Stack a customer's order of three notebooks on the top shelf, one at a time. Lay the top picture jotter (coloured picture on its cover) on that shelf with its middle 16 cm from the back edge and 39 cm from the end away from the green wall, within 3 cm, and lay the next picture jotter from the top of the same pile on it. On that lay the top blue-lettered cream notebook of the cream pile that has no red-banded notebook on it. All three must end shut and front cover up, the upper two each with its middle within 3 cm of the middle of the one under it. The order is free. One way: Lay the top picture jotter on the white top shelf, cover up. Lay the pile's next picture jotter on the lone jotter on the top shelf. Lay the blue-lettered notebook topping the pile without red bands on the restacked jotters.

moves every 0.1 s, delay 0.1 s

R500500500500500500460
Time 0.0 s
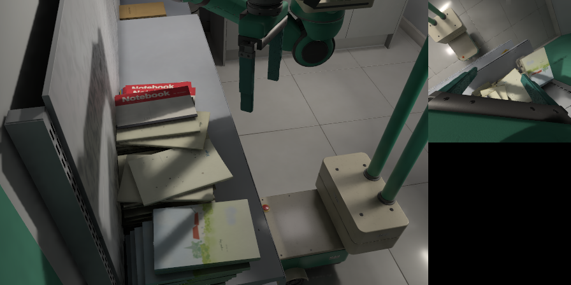C545 R526627413504599487452490413128e478601496

R493505490498503503460
R483513475495507507460
R476518465493510509466
R473520461491511511500
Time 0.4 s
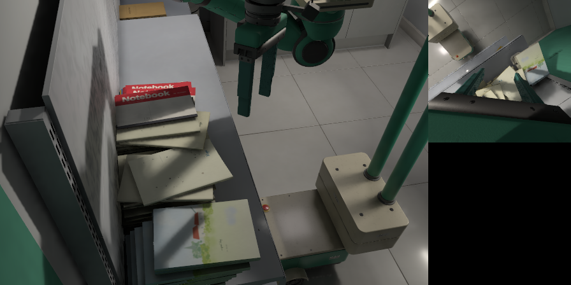C545 R521631406496598482447483417071e478600495

R472520460491512512500
R471520459491512512500e499509480
R471521458490512512500e496517474
R471522458490512512500e500511476
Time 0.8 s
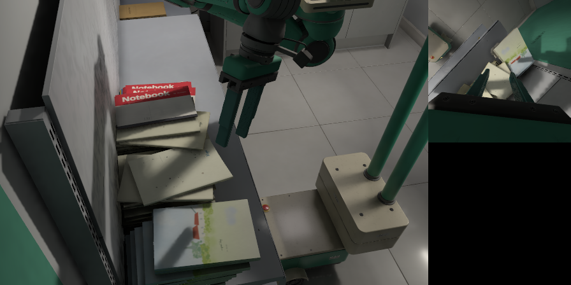C545 R509641388476593473438464431058e479601489

R471521458490512512500e504504477
R470521458491512512500e502515470
R470522458491512512500e500523465
R471524459491512511500e503519467
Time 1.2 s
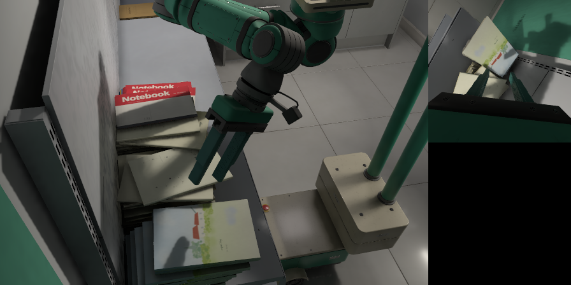C545 R496650369455583468435444449058e479606476

R474523463491511510500e506513471
R478523468493509509500e506513473
R485522478495506506500
R493519490497503503500
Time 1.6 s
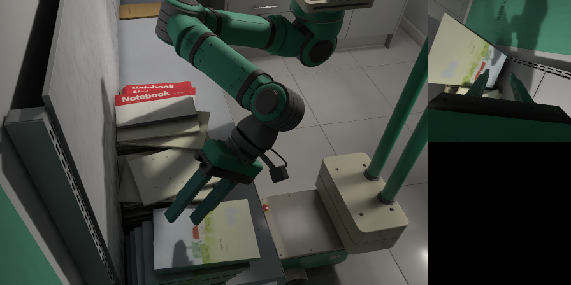C545 R486661354439572468437431465058e482614463

R498512499
R501505500
hold
hold
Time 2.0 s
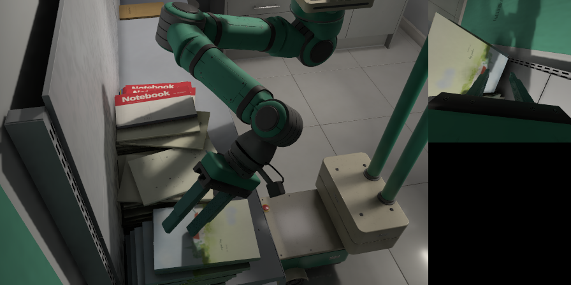C545 R485665353437571467437429467058e482617461

R500500500
R500503500
R502505499
R509504499
R516503499
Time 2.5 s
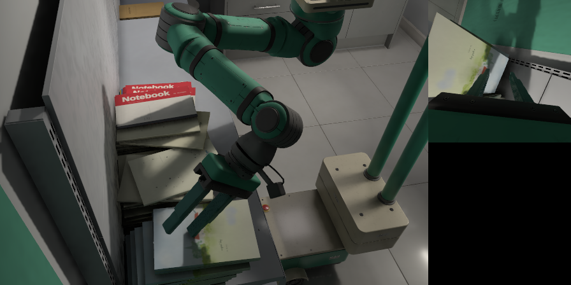C545 R485666353437571467437429468057e482617460

R520503499
R519502499
R513493499
R507484500
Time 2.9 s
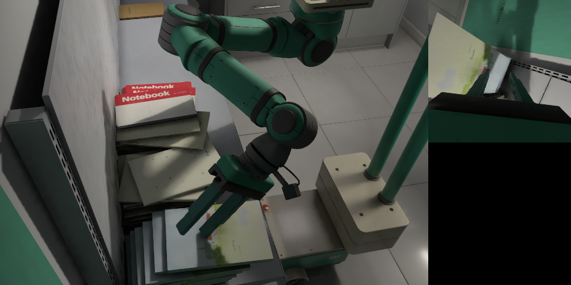C545 R492666353437570467437429468057e484616457

R516482504498501499500
R531485507496501499500
R542488510495502499500
R548492512494503499500
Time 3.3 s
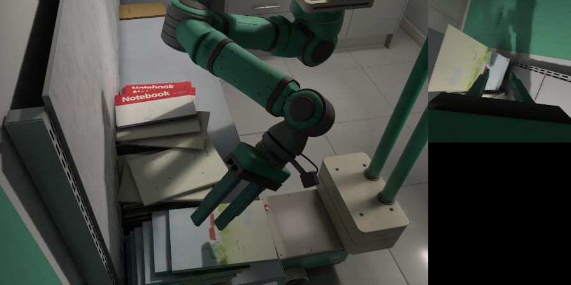C545 R501659354437570466436429470058e486612456

R551498512493503499500e514497481
R550503512493503499500e514501478
R545512510493503499500
R536520508493503499500
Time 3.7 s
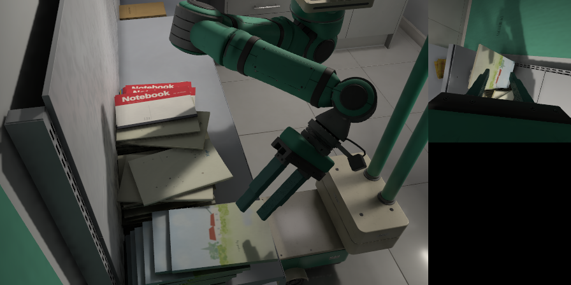C545 R523658360437567461434427481058e492610448

R520527503494503500500
R504529499495502500500
R490525494
R480519490
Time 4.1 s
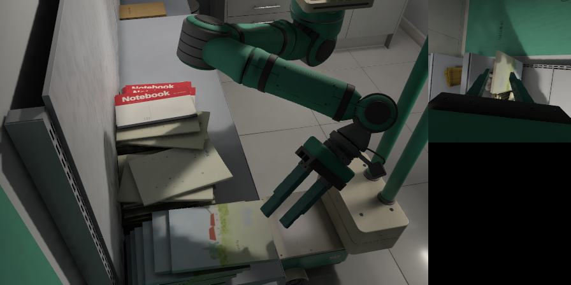C545 R532669361435563457434426491058e495615441

R481513490500500500500
R487508494
R493504497
hold
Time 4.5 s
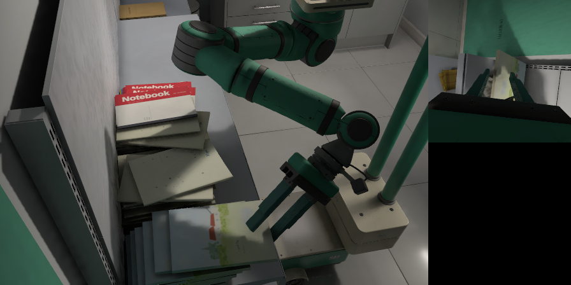C545 R525675358435563457434426491058e492619443

hold
hold
R501499499500500500460
R501499497500500500460
R501499496500500500460
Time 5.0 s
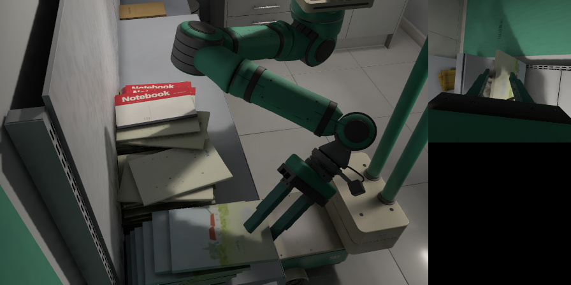C545 R525675357435563457434426491047e492619443

R500500496500500499490
R502500494500500498490
R503496493501500498490
R503481494501500499500
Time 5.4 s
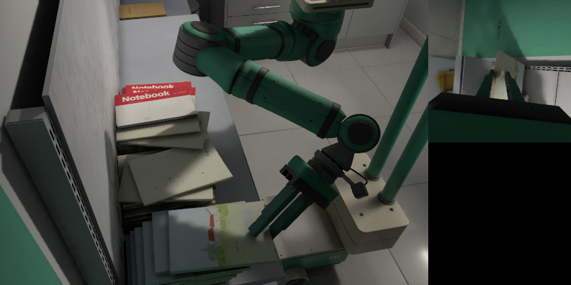C545 R525674355434561457435424492032e493619441

R500465497500499500490
R494456497500499501490
R488455496500500501490e500481513
R482457495500500501490
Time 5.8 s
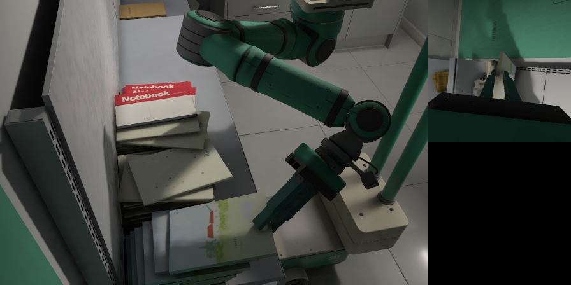C545 R524661353433560457437423492021e496611443

R479460496500500502491
R486465497500500501493
R496471498500499500494
R500483500499500500495
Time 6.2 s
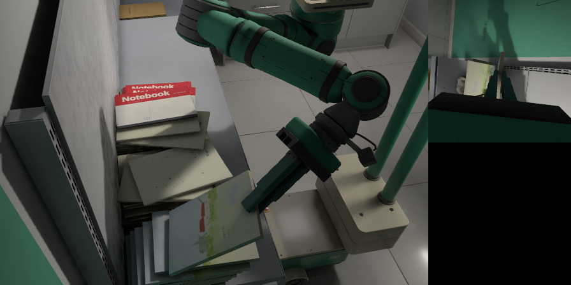C545 R517643351431558457439422492010e496603449

R500493501499500501495
R500499500
hold
hold
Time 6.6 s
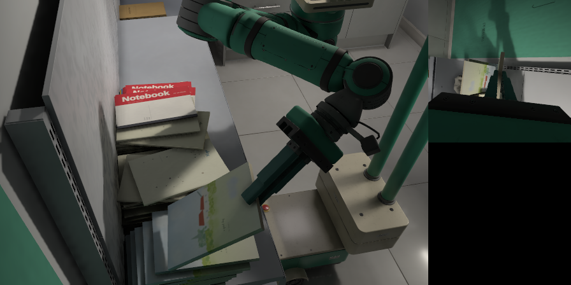C545 R517639351432558456439422492010e496601450

hold
R493488516502499502500
R486478532504498503500e485494527
R483476540504497502500e479498535
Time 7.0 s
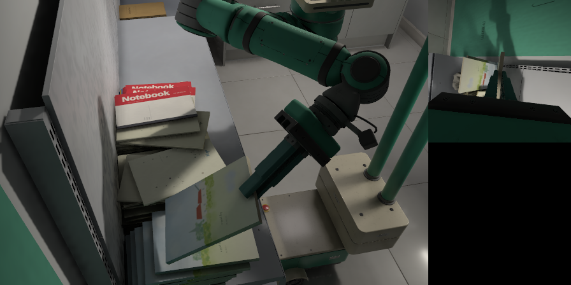C545 R515636356431558456440421490010e495600452

R481481542504497501500e480497540
R481484545504496501500
R480488545504496500500
R480490547503496499500
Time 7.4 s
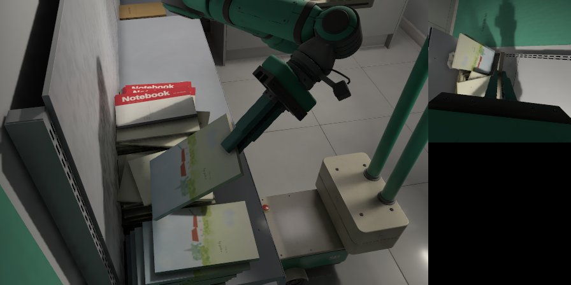C545 R507628375434560455441421481010e486599470

R481492547503496498500e480510550
R481493548503496498500e482515549
R480494547503496497500e484517551
R480494548502496497500e489513557
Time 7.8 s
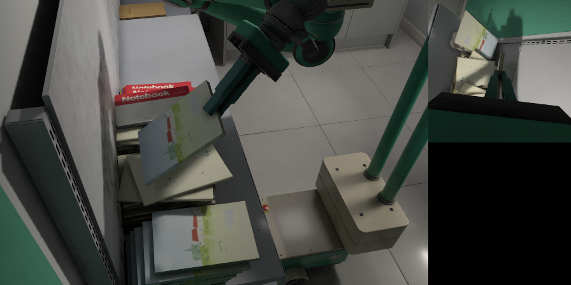C545 R499625396439564453440424474010e477603493

R480495547502496497500e493514559
R481495547501496497500e498512563
R481496547501496497500e503512566
R482496548501496497500e505518562
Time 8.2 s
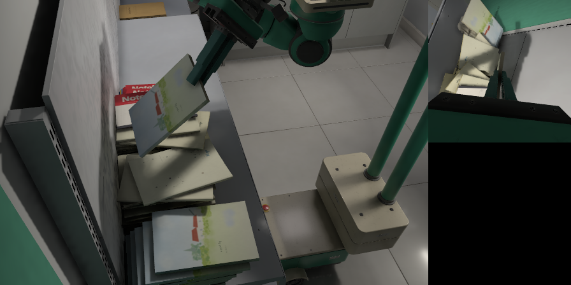C545 R490622417446568451438428468010e473610519

R483496547501496497500e511517563
R484497547500496497500e513520559
R485497547499496498500e512527552
R486498547499496498500e520523556
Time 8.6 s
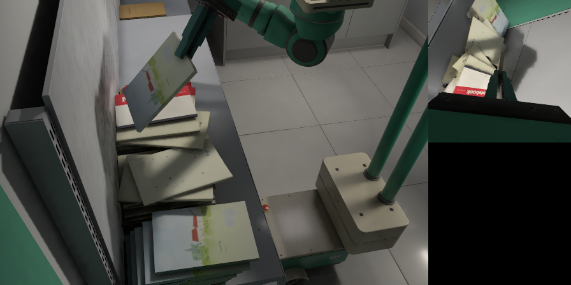C545 R483621438454571447436432464010e477618547

R488499548499497499500e523523553
R490500549498498500500
R493502549498498501500
R494503550498498503500
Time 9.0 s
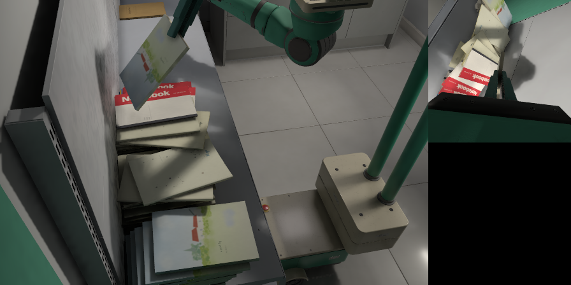C545 R477621460457570443437432463010e485631569

R498504550498498504500e530535541
R498506550497499505500e539533544
R497506551496500505500e537539537
R496508551496500505500
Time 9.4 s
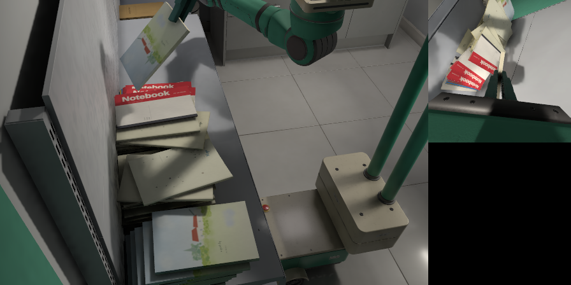C545 R476624482455565439442426464010e499648587

R495511550497500506500
R495514549497500506500
R495517548497500505500e537547515
R495520547497500504500e544544515
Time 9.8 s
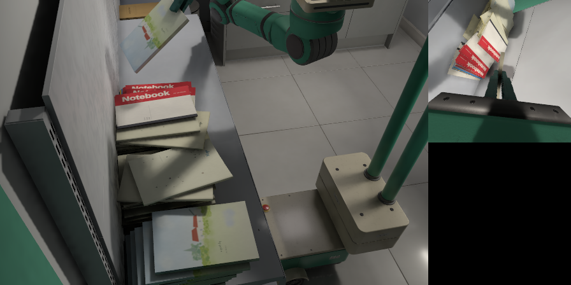C545 R474629505450557435449420468010e513670597

R495524546497500503500e538546507
R495527545498499503500e533548499
R495530543498499503500e539542500
R496534540498499502500e538540497
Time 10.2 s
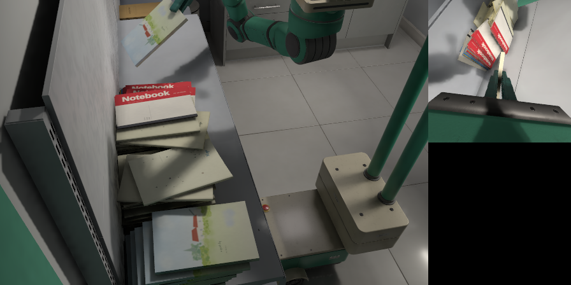C545 R472641525448552432453416471010e530691600

R496537536498499501500e530540490
R497540528498498500500e531534491
R498541522498497500500e528531489
R500539515498497499500e522528487
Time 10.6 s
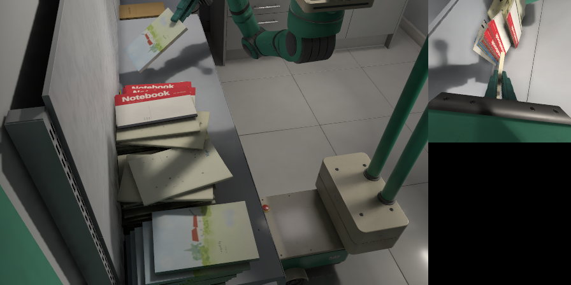C545 R470658539450549429455415473010e545709597

R500536509499497499500e522520491
R500526505e517513494
R500515502
R500507500500500500500
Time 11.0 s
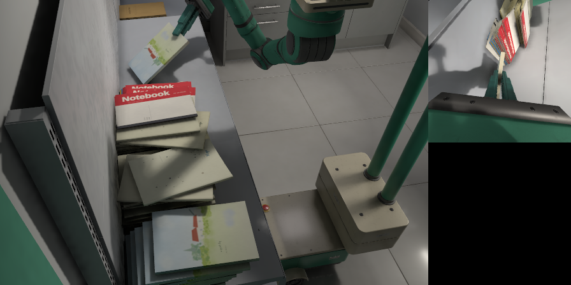C545 R470672543453549426455415473010e555718592

hold
hold
hold
hold
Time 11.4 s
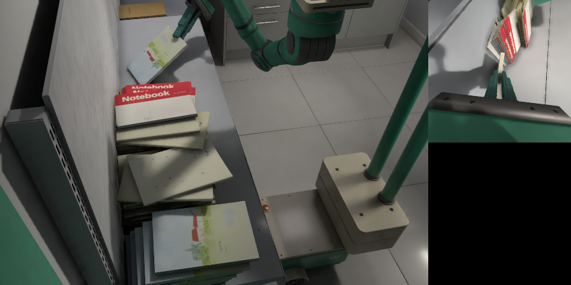C545 R470673543453549426455415473010e555720591

R504510502499500501524
R508522504
R510531505e525521486
R510535506500500501500e529520485
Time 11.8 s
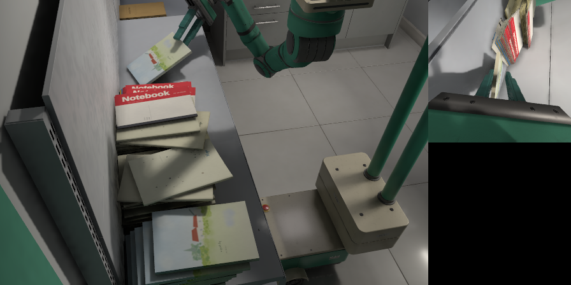C545 R472679544453547426456414474034e558725588

R508532505e521521481
R505525503500500500500e515514487
R507514504501500497500e514500501
R510504506503500495500e513487514
